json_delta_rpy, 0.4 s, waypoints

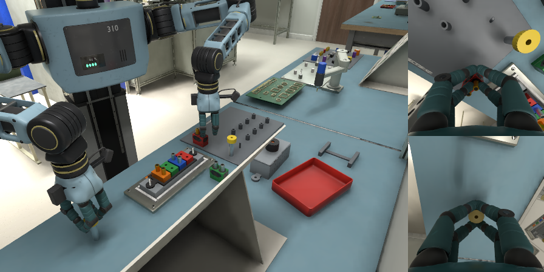R 533 -227 59, 0 0 -100, 90 43 0, 0, tips 19 -3 130, 19 4 130, -19 4 130, -19 -2 129. L 405 178 57, 0 0 -100, 83 -56 0, 0, tips 18 8 129, 19 -5 128, -19 -11 131, -19 12 131. Base. Camera 997 -270 508, -68 50 -53, 60 80 -2

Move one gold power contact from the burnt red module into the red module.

{"right": {"position": {"x": 0.0, "y": -0.1, "z": 0.0}, "thumb": {"thumb_x": 0.0, "thumb_y": 4.5, "thumb_z": -2.3}, "index": {"index_x": 0.0, "index_y": -8.9, "index_z": -4.6}, "middle": {"middle_x": 0.0, "middle_y": -6.5, "middle_z": -3.0}, "ring": {"ring_x": 0.0, "ring_y": 5.9, "ring_z": -2.6}}, "left": {"position": {"x": 0.1, "y": -1.1, "z": 46.5}, "thumb": {"thumb_x": 0.0, "thumb_y": -4.6, "thumb_z": -2.4}, "index": {"index_x": 0.0, "index_y": 8.2, "index_z": -4.9}, "middle": {"middle_x": 0.0, "middle_y": 15.1, "middle_z": -7.4}, "ring": {"ring_x": 0.0, "ring_y": -15.1, "ring_z": -7.4}}, "base": {"forward": 0.2, "left": -0.1, "turn_left": 0.0}}
